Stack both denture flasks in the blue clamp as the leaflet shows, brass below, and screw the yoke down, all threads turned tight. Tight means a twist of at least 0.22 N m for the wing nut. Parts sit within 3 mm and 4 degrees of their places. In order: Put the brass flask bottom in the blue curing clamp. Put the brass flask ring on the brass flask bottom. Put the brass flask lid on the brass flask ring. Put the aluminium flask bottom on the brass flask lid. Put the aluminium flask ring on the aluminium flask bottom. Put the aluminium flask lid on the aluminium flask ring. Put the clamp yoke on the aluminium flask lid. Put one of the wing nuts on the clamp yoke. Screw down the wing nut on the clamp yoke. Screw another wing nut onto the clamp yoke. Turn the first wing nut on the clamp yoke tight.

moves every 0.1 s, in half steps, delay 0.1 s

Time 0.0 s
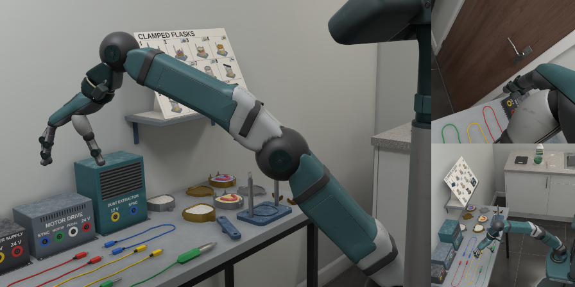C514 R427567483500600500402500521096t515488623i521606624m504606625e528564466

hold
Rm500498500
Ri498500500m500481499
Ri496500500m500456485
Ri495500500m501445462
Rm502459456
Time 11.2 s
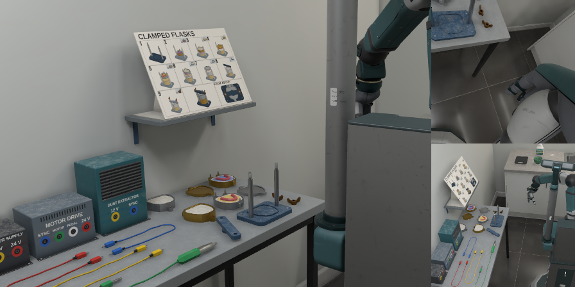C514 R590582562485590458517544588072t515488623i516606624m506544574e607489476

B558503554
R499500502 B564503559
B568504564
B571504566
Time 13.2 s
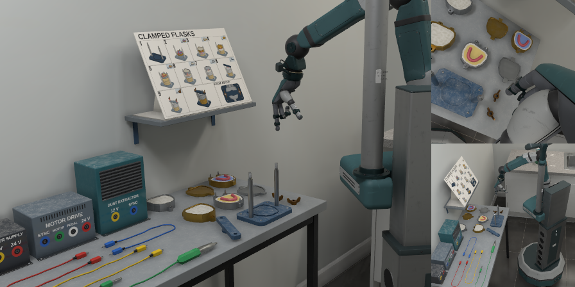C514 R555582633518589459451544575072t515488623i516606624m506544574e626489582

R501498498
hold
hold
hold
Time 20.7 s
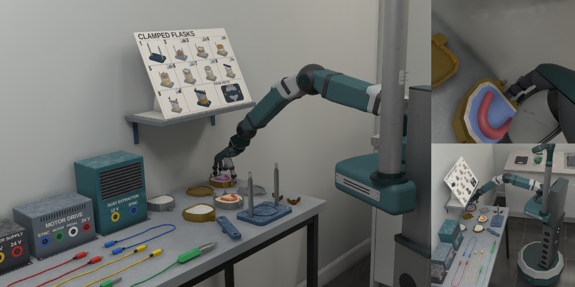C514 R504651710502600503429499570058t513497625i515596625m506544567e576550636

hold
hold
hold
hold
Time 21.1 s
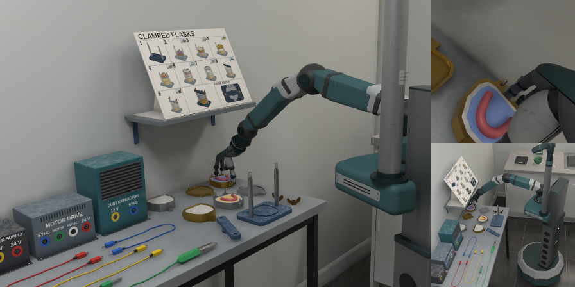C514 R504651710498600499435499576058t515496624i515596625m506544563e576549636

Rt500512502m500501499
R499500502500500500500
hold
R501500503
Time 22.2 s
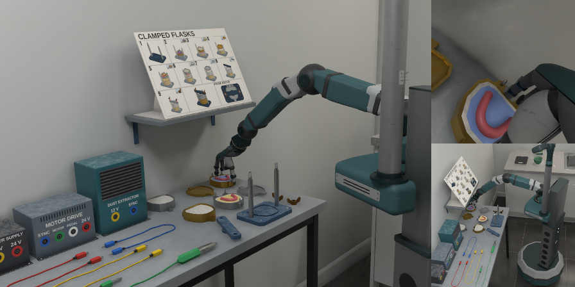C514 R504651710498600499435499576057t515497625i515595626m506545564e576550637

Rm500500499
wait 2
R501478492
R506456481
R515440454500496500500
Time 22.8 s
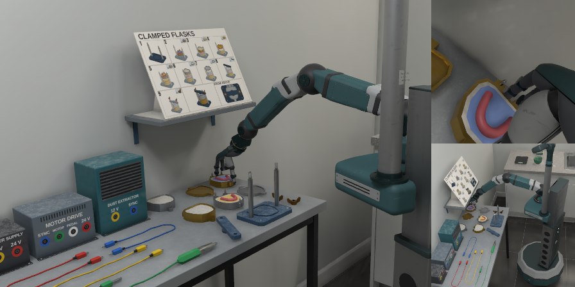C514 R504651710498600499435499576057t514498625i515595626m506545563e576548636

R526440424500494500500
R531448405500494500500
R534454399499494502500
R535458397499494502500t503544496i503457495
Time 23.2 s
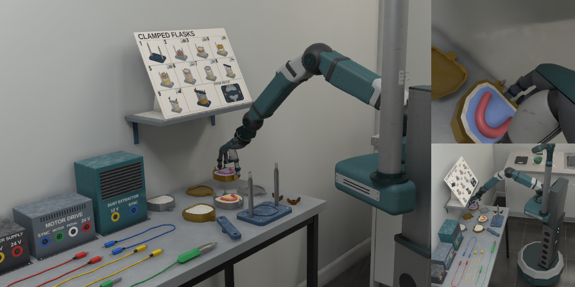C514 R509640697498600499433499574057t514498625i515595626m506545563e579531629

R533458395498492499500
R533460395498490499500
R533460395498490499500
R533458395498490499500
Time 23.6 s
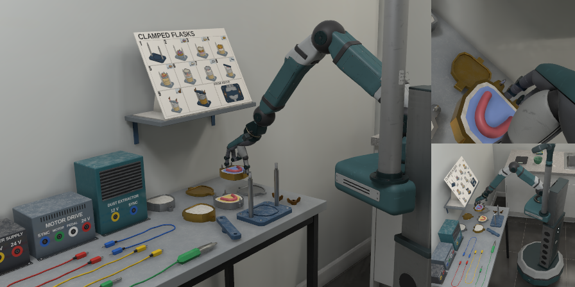C514 R515633678497600499430499571057t514498625i516595626m506545563e585515618

R532458394498490499500t503542496
R532458394497490501500
R533460395497488501500
R539458397498488499500
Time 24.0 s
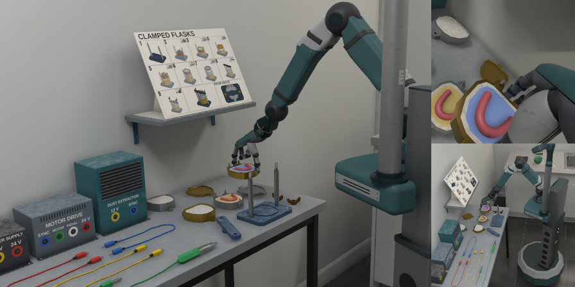C514 R522625657497600498425499566057t514498625i516595626m506545563e592503606

R543460403498488499500t504541497i502458496
R541470418498490499500
R537488433498492499500t504540497i502460496
R525524456
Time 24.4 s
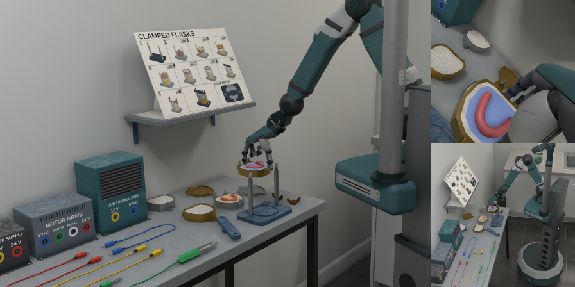C514 R530618638497600498420499559057t515498625i515595626m506545563e603495594

R513562475
R505592487500498500500t501540498
R504602491
R506590492t501539498i503461497
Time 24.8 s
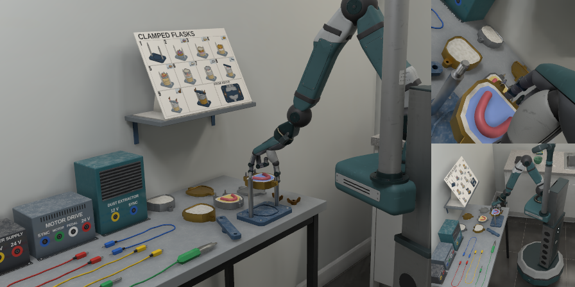C514 R535626630497600497418499557057t516498625i515594625m506545563e597498597

R505568493
R502536496
hold
hold
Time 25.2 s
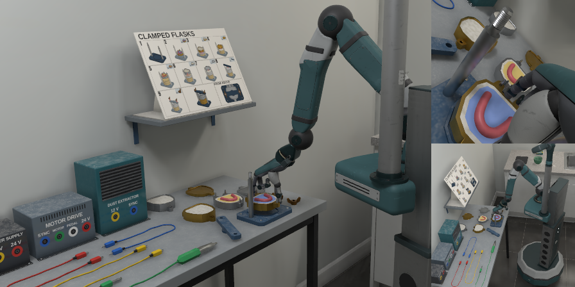C514 R536644629497600497417499556057t515497625i516594626m506545563e585507604

hold
hold
hold
R499496497
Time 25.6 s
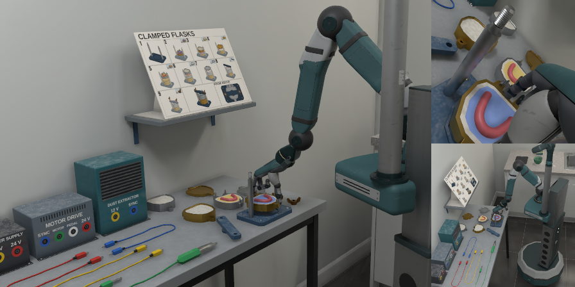C514 R536644629497600497417499556057t515497625i516594626m506545563e585507604

hold
hold
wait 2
R501498498
R501500498500500500500
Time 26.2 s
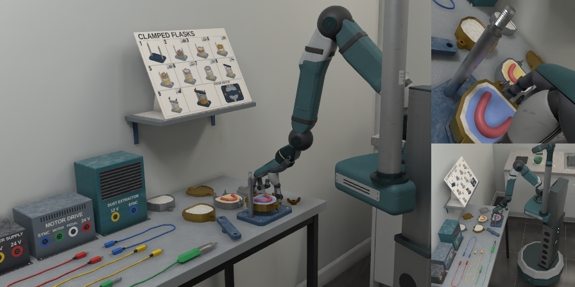C514 R536644628497600497417499556057t515497625i516594626m506545563e585507604

R501504498
R500508500
R500510500
R500508500
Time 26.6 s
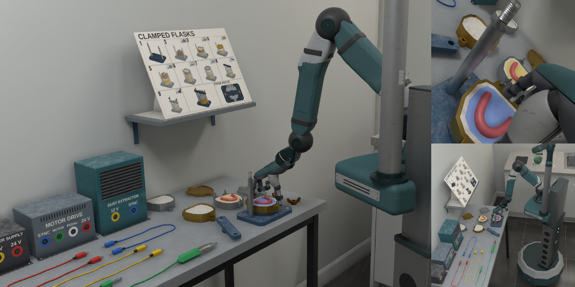C514 R536645628497600497417499556057t515497625i516594626m506545563e584508604

R501508498
R501506498
hold
hold
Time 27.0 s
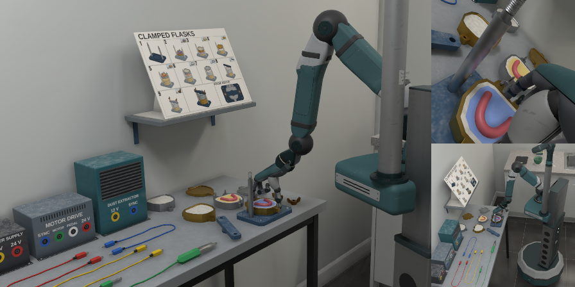C514 R536647628497600497417499556057t515497625i516594626m506545563e582510605

R500502500t500524501i500475500
Rt500510501i500490501
Rt500499500i500501500
Rt500499500i501503500
Rt500497500i500505500
Rt501494499i501507499m500499505
Rt501493498i500507498m500500506
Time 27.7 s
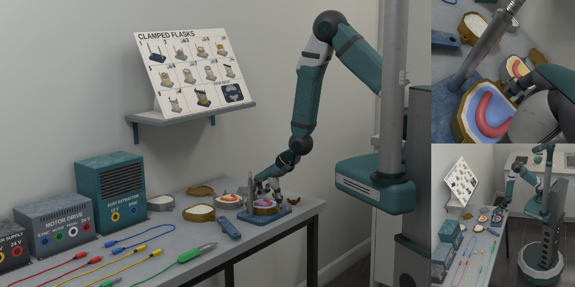C514 R536648628497600497417499556063t515494624i516599625m506545563e582510606

Rt500496499m500500506
Rm500500506
Rm500499505
R500478500
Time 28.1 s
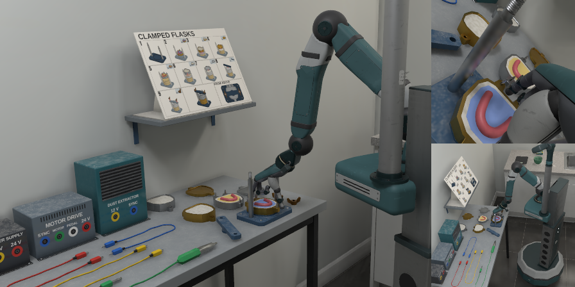C514 R536648628497600497417499556072t515488623i516605624m506545569e582510606

R500446500
R493430501m500500501
R482436506
R454464517500498500500
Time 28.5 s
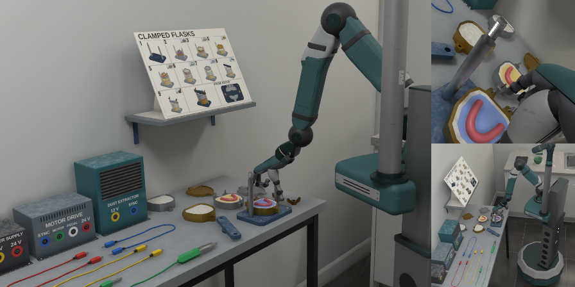C514 R536641628497600497417499556071t515488623i516606623m506544574e588504602

R426492527500496500500
R404514522500492500500
R392520509500490500500
R390522493500486500500
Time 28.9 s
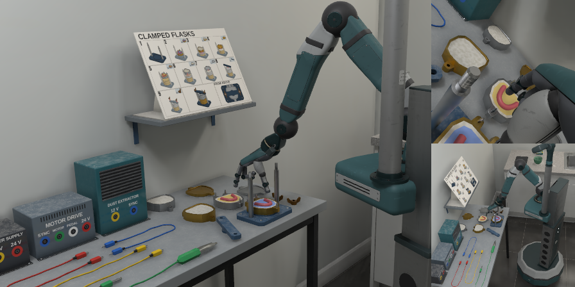C514 R522636633497600497416499554071t515488623i516606623m506544574e586506602

R389522481502486501500
R390522478501486503500
R388522477501488503500
R403520479500490500500
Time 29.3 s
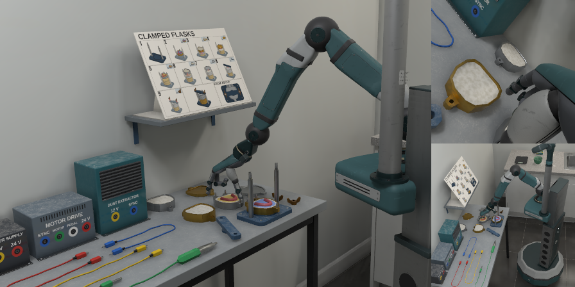C514 R499640631498600497411500546071t515488623i516606623m506544574e574516602

R423520483500492500500
R453512489501494503500
R481506494
hold
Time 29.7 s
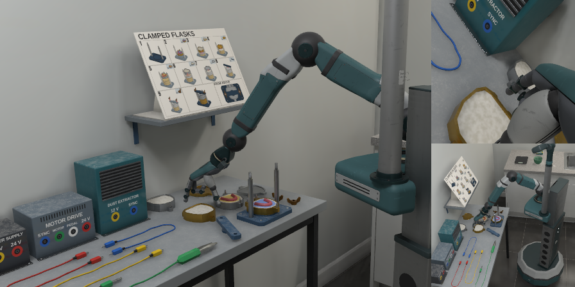C514 R483644628499600497408500540071t515488623i516606623m506544574e565525601

R501500498
hold
R500506500
R502520501
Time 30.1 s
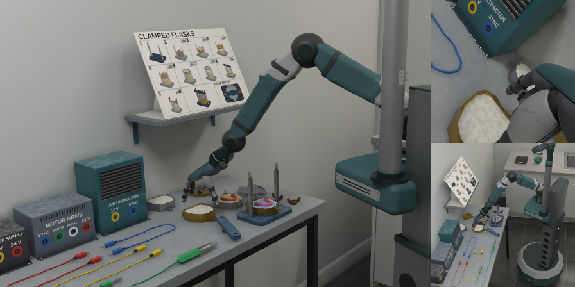C514 R482644627497600497408499540071t515488623i516606623m506544574e565525601

R502530501
R500530500
R500522500
R502512501
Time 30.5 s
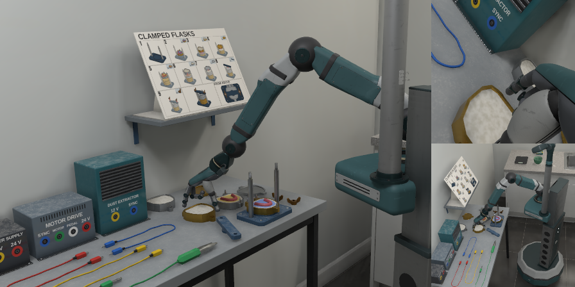C514 R482649627498600497408499540071t515488623i516606623m506544574e563528601

hold
hold
hold
Rt500509501i499488502
hold
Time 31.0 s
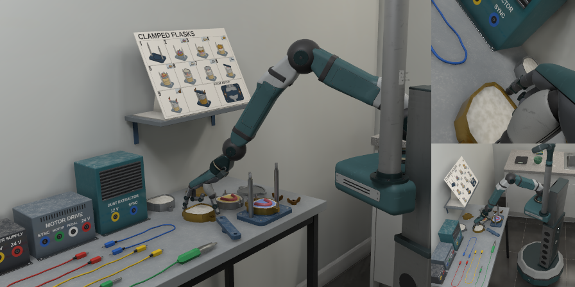C514 R483651627497600497408499540071t515488623i516606623m506544574e563529602

Rt500508501
Rt500502501i500496501
Rt500507502i500493502m500500499
Rt501512502i501488502m500500497
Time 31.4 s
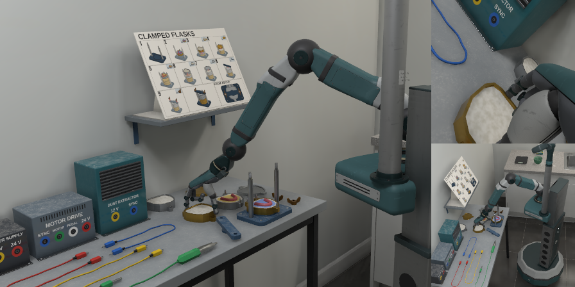C514 R483651627497600497408499540062t515494624i515598625m506544574e563529602

R500500500501498498500t500514502i501486502
R499500497505492498500m500500497
R499500497510484496500m500500497
R499500497513482495500m500500497
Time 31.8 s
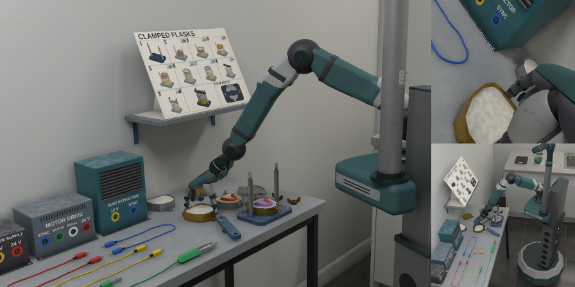C514 R483651627498600499407499538061t515495624i515597625m506544571e563529602

R499500497510484496500m500500497
R499500497507490499500
Rm500500497
hold
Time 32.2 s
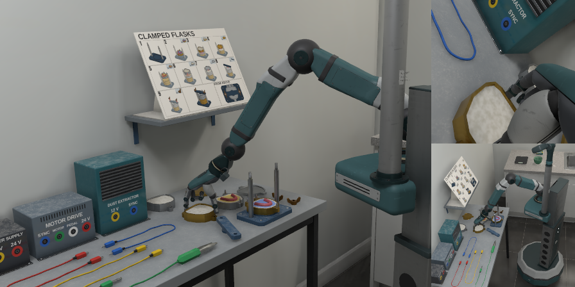C514 R483651627500600506404499527061t515495624i515597625m506544567e562529601

Rm500500497
Rt500519502i501482502m500501498
Rt501533501i502468500m500501499
Rt502545498i503456497
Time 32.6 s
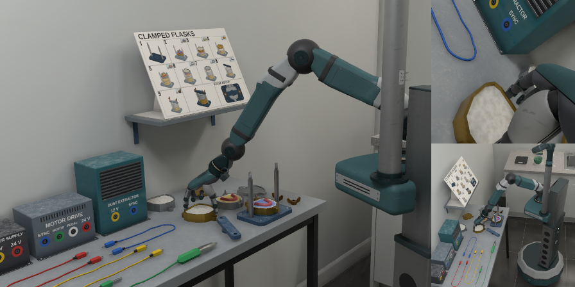C514 R482651627500600506404499527061t515495624i515597625m506544564e562529601

Rt502546497i503456496m500500499
hold
hold
R504472500
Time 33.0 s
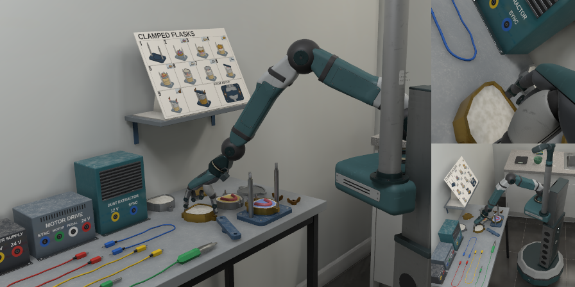C514 R482651627500600506404499527059t514497625i516596626m506545563e562529601

R513444501
R534422508500504500500
R560418512497508501500
R577424517497512501500
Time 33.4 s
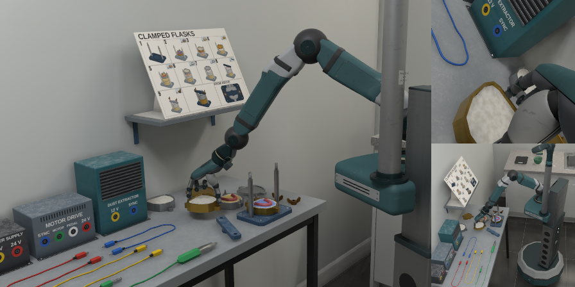C514 R487640628501600506404499529059t514497625i516596626m506545563e567522600

R585428519497512501500
R587430519497514501500t504544497
R587430519497514501500
R587430519498514499500
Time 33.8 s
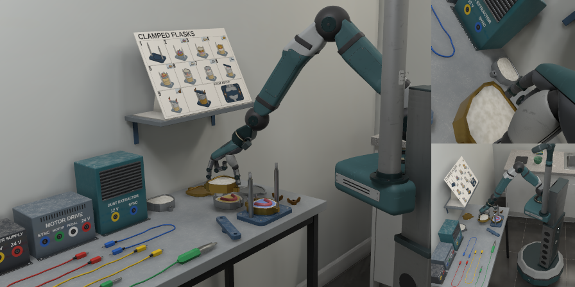C514 R502628631500600504407498537059t514497625i516596626m506545563e581507598

R586430517498514499500
R587430504497512501500
R587436489497510501500
R582456476498508499500
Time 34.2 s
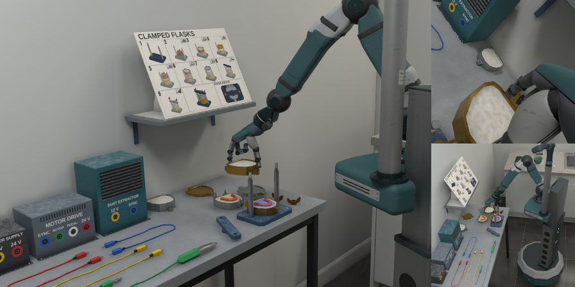C514 R522612632499600503411498546059t516497625i516596626m506545563e599496593

R571486471498504499500
R548530479498502499500
R524568489
R508594497
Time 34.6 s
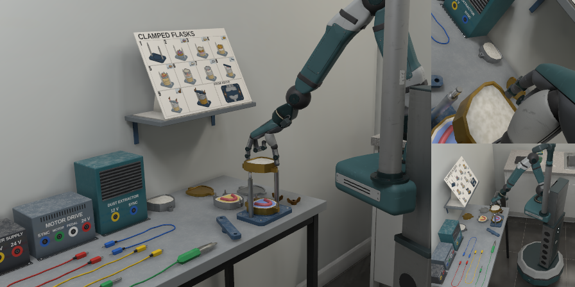C514 R533611627499600502413498548059t516497625i516596626m506545563e610491588

R503600499
R502586501
R502564501
R500534500
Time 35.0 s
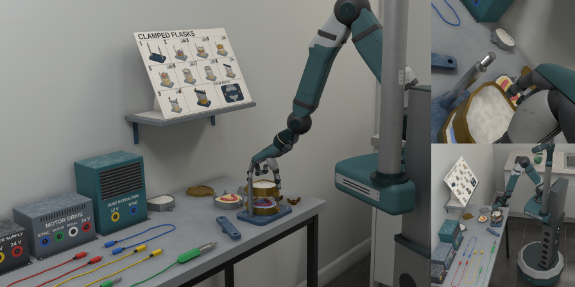C514 R535631627500600501413499549059t516497625i516596626m506545563e595499596

hold
hold
hold
hold
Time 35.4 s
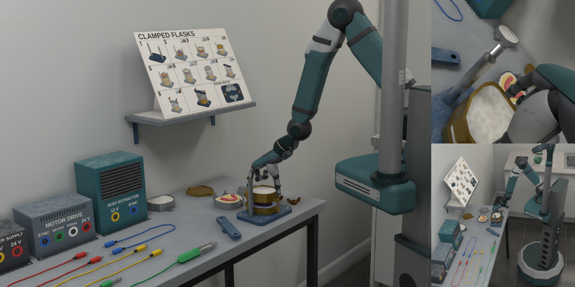C514 R534635627499600502413499549059t516497625i516596626m506545563e591502599

hold
R502498501
R502500501499502502500
R502504501
R502506501
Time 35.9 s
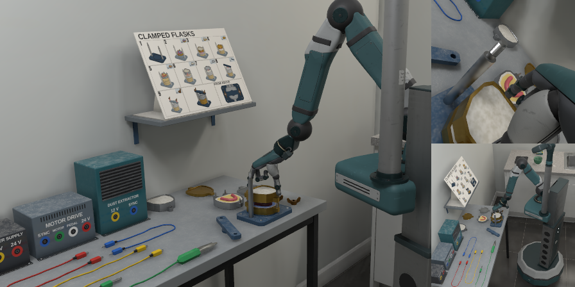C514 R535636627499600501413498549059t516497625i516596626m506545563e590502599

R502508501
R500508500
R500510500
R500510500
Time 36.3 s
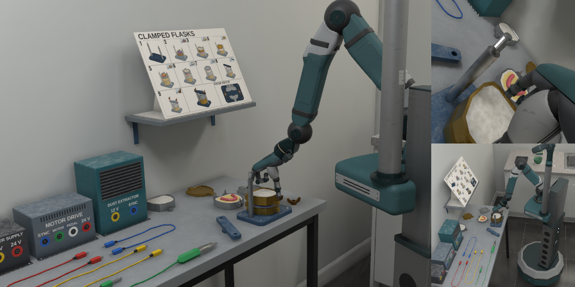C514 R535638627499600501413498549059t516497625i516596626m506545563e589503600

R500508500
R500508500
R501506498
hold
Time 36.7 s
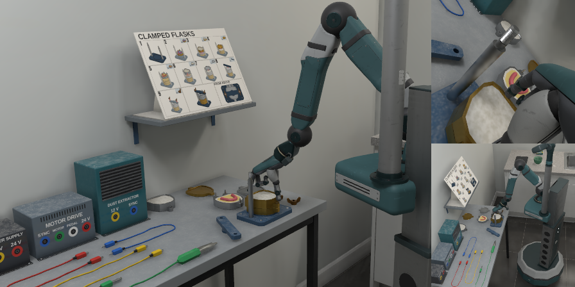C514 R535640627499600501413498549059t516497625i516596626m506545563e587505601

hold
R502502501
hold
R502504501t501522501i500481501
Rt500502500i500498500
Rt500498500i500502500
R501502498i500500501
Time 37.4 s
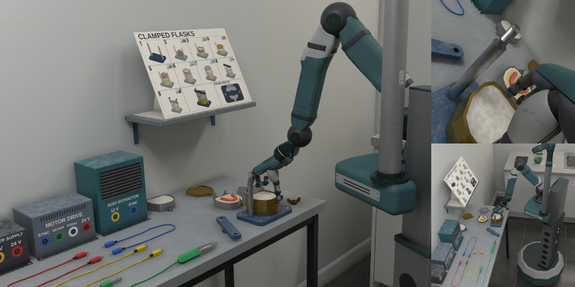C514 R535641627499600501413498549059t516497625i516597625m506545563e586505601

Rt500495499i500505499m500499502
Rt500494499i500506499m500499506
Rt500494498i500506498m500498507
Ri500503499m500500506
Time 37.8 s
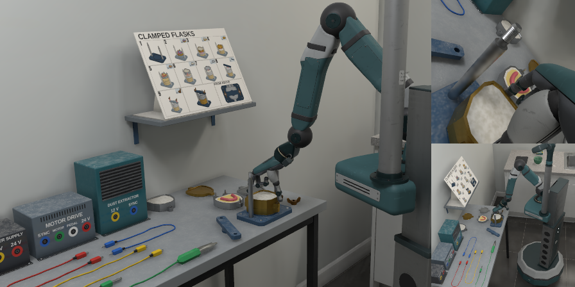C514 R535641627499600501413498549067t516491624i516603624m506544565e586505602

Rt500499500m500500505
R499492502i500499500m500501504
R496472505
R487456514502500501500
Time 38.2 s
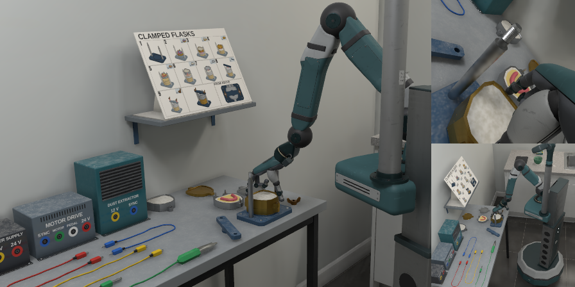C514 R535641627499600501413498549072t516488623i516606623m506543573e586505601

R471460533504498500500
R451476553506498500500
R435490568508496501500
R429498576511496500500
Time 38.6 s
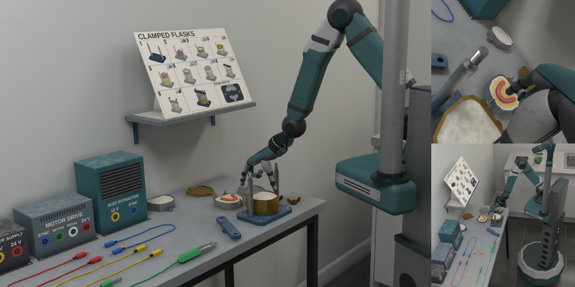C514 R529633633499600504413497549071t516488623i516605623m506544574e590503601

R427502580511496500500
R427506580511496500500
R428512578510496502500
R429516576510496502500
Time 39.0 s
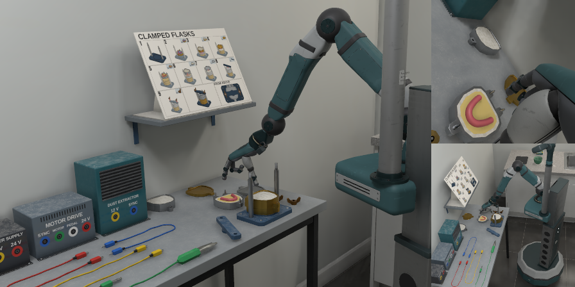C514 R514634649499599510411494546071t516488623i516605623m506544574e583510607

R430520579511494500500
R428520578511494500500
R428522578511494500500
R429524576510494502500
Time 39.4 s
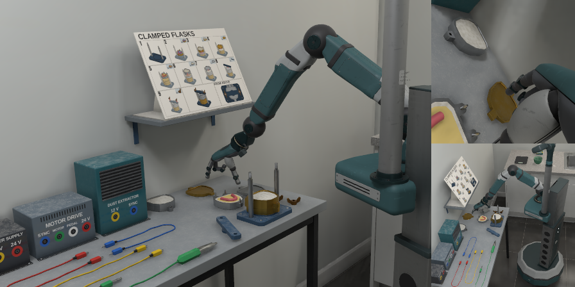C514 R502637664499599516410492542071t516488623i516605623m506544574e576521615

R431530575510494502500
R436536569510494502500
R451540553508496501500
R467534536506496500500
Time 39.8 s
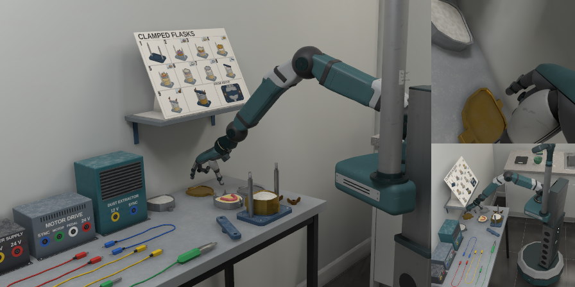C514 R486643681498597524408489538071t516488623i516605623m506544574e569537622

R484520517504498502500
hold
hold
hold
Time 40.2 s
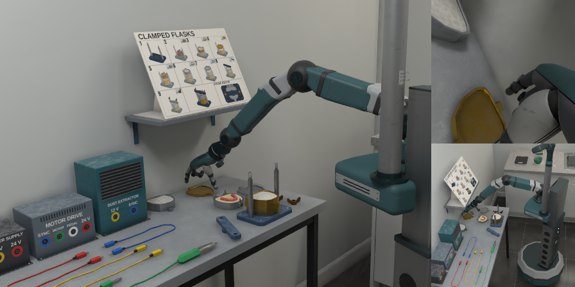C514 R481648686498597526408488536071t516488623i516605623m506544574e566546624

R500502500498500499500
R497510501493500491500
R497520503488500482500
R497530501489500485500
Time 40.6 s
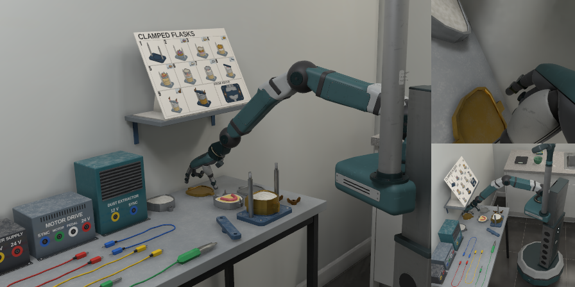C514 R481649686500597524407491537071t516488623i516605623m506544574e566547624

R500532500
R500520500
R500508500500500500500
hold
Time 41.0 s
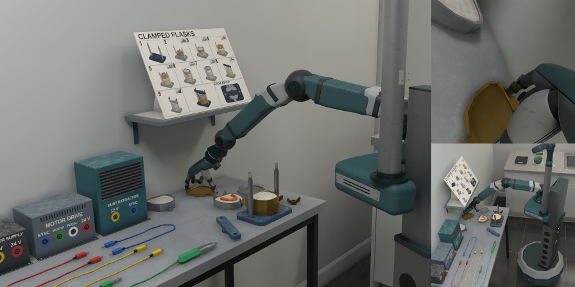C514 R481654686507598519407499537071t516488623i516605623m506544574e564553625

hold
Rt500503501i500494502
Rt499511501i499488502
Rt499511501
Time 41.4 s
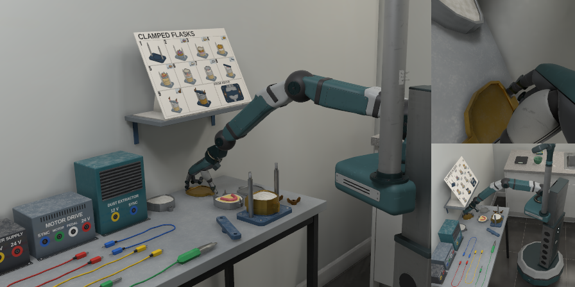C514 R481654686507598519407499537068t516490624i516602624m506544574e564553625

Rt500503500i500498500
Rt500503501i500494501
Rt501508502i501490502m500500497
Rt500512503i500486503
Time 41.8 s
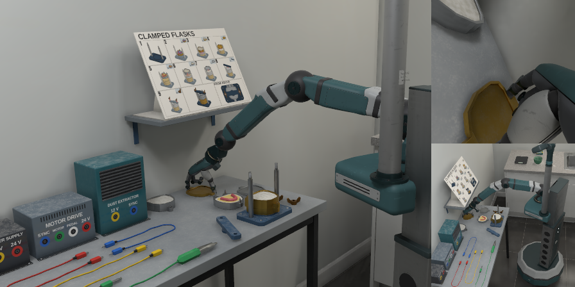C514 R481655686507598519407499537063t515493624i515598625m506544574e564553625

R502498501492510503500i501488502m500500497
R501498503484524508500t500514502i501486502m500500497
R502500505478532510500m500500497
R502500505478532510500t502514502i500487501m500500497
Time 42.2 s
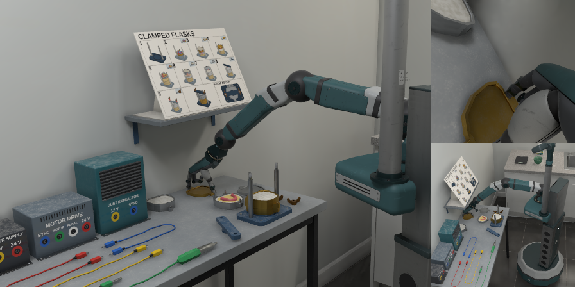C514 R481654686505599512411499546061t514494624i516597626m506544570e565553626

R502500505486522507500
R503500503494510504500m500500497
hold
hold
